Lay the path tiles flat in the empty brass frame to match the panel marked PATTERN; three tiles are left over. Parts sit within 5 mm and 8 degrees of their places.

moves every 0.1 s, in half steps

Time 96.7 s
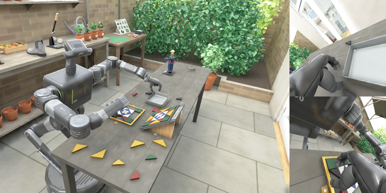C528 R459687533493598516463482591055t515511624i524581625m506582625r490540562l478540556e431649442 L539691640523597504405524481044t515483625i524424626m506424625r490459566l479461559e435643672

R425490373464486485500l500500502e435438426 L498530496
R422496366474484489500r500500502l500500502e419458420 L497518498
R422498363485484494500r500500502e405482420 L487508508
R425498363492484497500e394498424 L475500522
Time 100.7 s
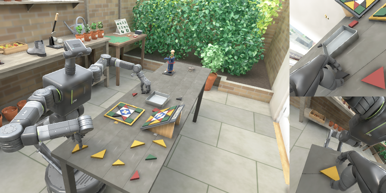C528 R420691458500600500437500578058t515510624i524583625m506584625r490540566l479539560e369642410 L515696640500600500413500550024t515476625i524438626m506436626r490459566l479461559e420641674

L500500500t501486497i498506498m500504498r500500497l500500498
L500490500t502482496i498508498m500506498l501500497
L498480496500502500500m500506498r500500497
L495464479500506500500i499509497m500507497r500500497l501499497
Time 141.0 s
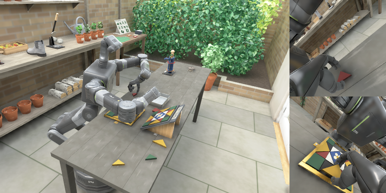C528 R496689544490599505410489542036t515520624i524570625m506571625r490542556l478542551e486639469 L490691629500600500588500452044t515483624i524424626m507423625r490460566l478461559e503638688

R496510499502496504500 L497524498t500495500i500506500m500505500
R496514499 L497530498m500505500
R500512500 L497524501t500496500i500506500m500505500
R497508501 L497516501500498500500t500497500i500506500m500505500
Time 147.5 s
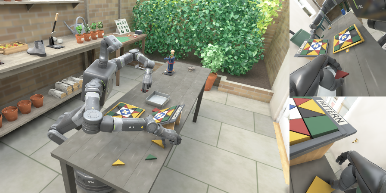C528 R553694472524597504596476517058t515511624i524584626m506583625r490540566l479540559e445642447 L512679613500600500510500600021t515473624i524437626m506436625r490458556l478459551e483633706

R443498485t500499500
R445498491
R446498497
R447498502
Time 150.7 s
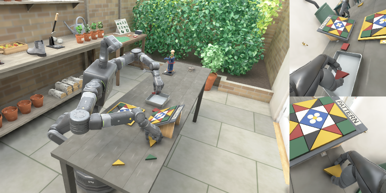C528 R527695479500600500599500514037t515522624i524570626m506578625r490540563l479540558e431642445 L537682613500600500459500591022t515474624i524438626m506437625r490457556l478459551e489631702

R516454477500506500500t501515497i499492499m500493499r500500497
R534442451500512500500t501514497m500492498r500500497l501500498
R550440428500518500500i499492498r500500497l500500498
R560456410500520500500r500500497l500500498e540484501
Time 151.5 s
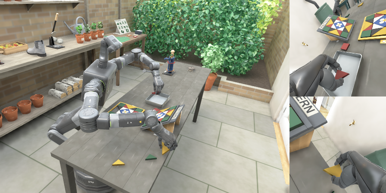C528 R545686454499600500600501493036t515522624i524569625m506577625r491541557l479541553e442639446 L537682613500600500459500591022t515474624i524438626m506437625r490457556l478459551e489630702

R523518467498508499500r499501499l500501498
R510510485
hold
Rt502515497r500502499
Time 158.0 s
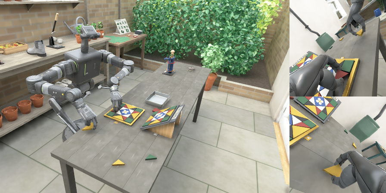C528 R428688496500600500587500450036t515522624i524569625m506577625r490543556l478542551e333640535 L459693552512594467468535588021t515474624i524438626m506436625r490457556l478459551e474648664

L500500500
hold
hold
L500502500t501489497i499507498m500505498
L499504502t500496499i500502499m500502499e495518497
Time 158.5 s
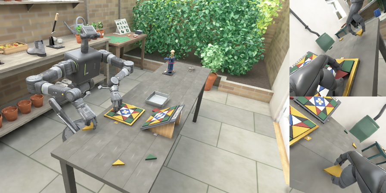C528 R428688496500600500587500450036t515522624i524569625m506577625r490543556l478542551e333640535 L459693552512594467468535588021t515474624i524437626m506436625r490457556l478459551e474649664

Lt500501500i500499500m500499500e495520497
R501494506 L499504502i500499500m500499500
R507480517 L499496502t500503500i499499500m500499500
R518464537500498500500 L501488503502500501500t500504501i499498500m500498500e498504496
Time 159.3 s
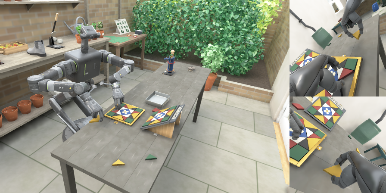C528 R437684514500600500588500452036t515522624i524569625m506577625r490543556l478542551e337638534 L463688557507598482466520592036t515480624i524429625m506429625r490459559l479461554e475645665

R567498632 L574490614534492514500t500497500i500501500r500502504e541472567
R565498630500494500500 L574494617526492511500r500502503l501500502e543484578
R565496628499496497500 L573492619515492506500r500501503e543490593
R562498625499494494500 L572490621506492502500l501500502e542494607
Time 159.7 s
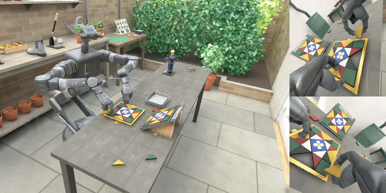C528 R449684538500600500589500455036t515522624i524569625m506577625r490543556l478542551e350637533 L476687580500600500460500592033t515477624i524429625m506429625r490461563l479461557e483641681

R556508616497496493500 L572484621500494500500r500500502l500500502e537494615
R548520603497496491500 L571482622500492500500r500499502e529494620
R534524577495498489500 L572478621500492500500e518494617
R522520549494498488500 L571478619502492501500e510496616
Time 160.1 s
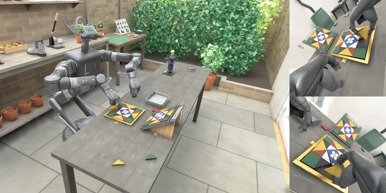C528 R459687558506600497590494457036t515522624i524569625m506577625r490543556l478542551e362637534 L490684603500600499455501589033t515477624i524429625m506429625r490460566l479461559e488639704

R509512526 L571480619502492501500e502498613
L571480619502492501500e495498609
R501498503501500498500 L566482609500494500500e490498595
L557482593500494500500
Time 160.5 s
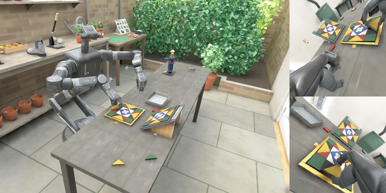C528 R460689561509599496590490458036t515522624i524569625m506577625r490543556l478542551e364638534 L503680625500600500451500587033t515477624i524429625m506429625r490460566l479461559e488639725

L541486570
L525490544
L510496521
hold
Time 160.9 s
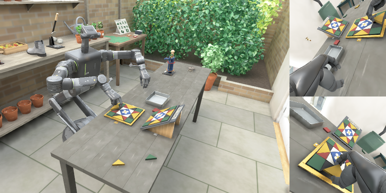C528 R460689561509599496590490457036t515522624i524569625m506577625r490543556l478542551e364639534 L509679635500600500449500586033t515477624i524429625m506429625r490460566l479461559e486639734

R497498501
hold
L499498502
Rt501515496i498493498m501493498
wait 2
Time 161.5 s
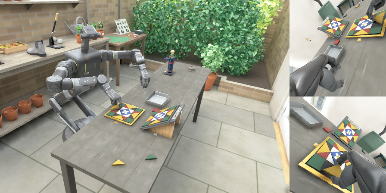C528 R460689561509599496590490457036t515522624i524570625m506577625r490543556l478542551e364639534 L509679635500600500450500586033t515477624i524429625m506429625r490460566l479461559e486639734

hold
R498496499 L498498499
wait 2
R497498501 L497498501
hold
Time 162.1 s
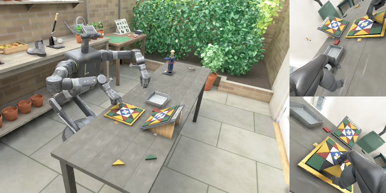C528 R460689560509599496590490457036t515522624i524570625m506577625r490543556l478542551e364639534 L509679635500600500449500586033t515477624i524429625m506429625r490460566l479461559e486639733

hold
R498504506498502499500
R496508509498502496500
R496512509
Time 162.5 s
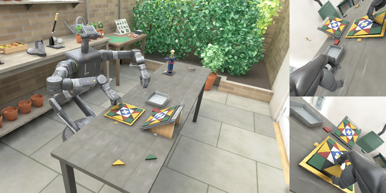C528 R460690561511599495589488457036t515522624i524570625m506577625r490543556l478542551e364639534 L509679635500600500449500586033t515477624i524429625m506429625r490460566l479461559e486639733

R497512505
R499510502
R499506502
hold
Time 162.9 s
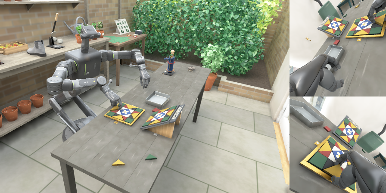C528 R460692562511599495589488457036t515522624i524570625m506577625r490543556l478542551e364640534 L509679635500600500449500586033t515477624i524429625m506429625r490460566l479461559e486639733

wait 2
R499500502500502500500t501508499i499497500m500496500
R499502502t500499500i500499500m500499500
Ri500501500m500501500
R499500502t500498500i500501500m500501500
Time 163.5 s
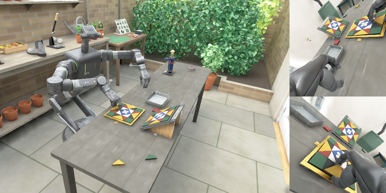C528 R460692562511599495589488456038t515521624i524571626m506579626r490543556l478542551e364641534 L509679635500600500449500586033t515477624i524429625m506429625r490460566l479461559e486639733

R499494502t500497500i500502500m500502500
R496486502t500496500i500503499m500502499
R490472508501500506500t501493500i500508499m500505499r500499504l500499503
R479458517503502509500i500507500m500503500
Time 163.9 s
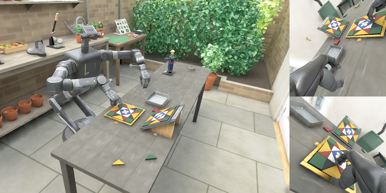C528 R459690562510599495589489456046t515517624i524575625m506582625r490543557l478541551e364640534 L509679635500600500449500586033t515477624i524429625m506429625r490460566l479461559e486639733

R462440534506502512500t500497500m500500501r500498507l500498506
R445424547506504512500m500497500e492458502
R435410555505504511500m500496500r500501503l500500503e486448503
R431404557503504509500r500500502l501500502
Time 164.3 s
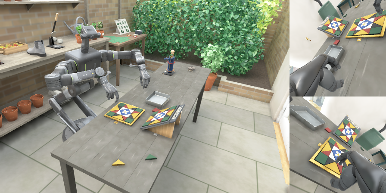C528 R450678570503600499589497454051t515514624i524580625m506581625r490541563l478539557e363632534 L509679635500600500449500586033t515477624i524429625m506429625r490460566l479461559e486639733

R429400560r500500502
R427404559502504504500
R430402559502504501500r500499501l500500501
R430402559502504501500r500499501e493440514
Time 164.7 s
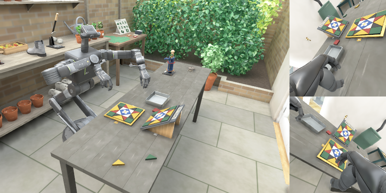C528 R437659580500600500588500452050t515514624i524580625m506580625r490541565l479539559e361623535 L509679635500600500449500586033t515477624i524429625m506429625r490460566l479461559e486639733

R435410555e493440517
R443422548499502502500
R459442535
R472462522502502501500
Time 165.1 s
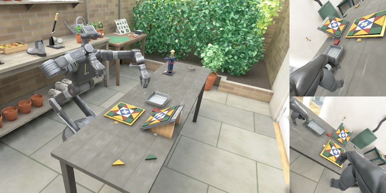C528 R426645589500600499587499450050t515514624i524580625m506579625r490540566l478539559e360613538 L509679635500600500449500586033t515477624i524429625m506429625r490460566l479461559e486639733

R486480513
hold
hold
hold
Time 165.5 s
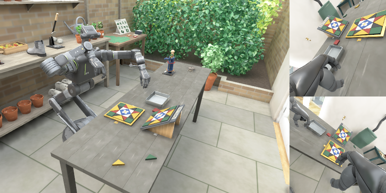C528 R425642591500600500586500450050t515514624i524580625m506579625r490540566l478539559e360612539 L509679635500600500449500586033t515477624i524429625m506429625r490460566l479461559e486639733

hold
hold
hold
hold
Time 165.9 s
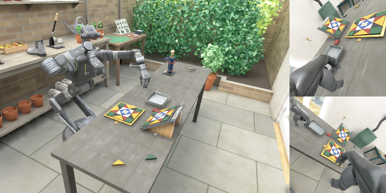C528 R425642591500600500587500450050t515514624i524580625m506579625r490540566l478539559e360612539 L509679635500600500450500586033t515477624i524429625m506429625r490460566l479461559e486639733

hold
hold
hold
hold
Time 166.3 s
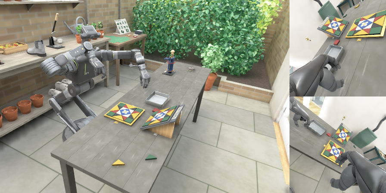C528 R425642591500600500587500450050t515514624i524580625m506579625r490540566l478539559e360612539 L509679635500600500450500586033t515477624i524429625m506429625r490460566l479461559e486639733

done
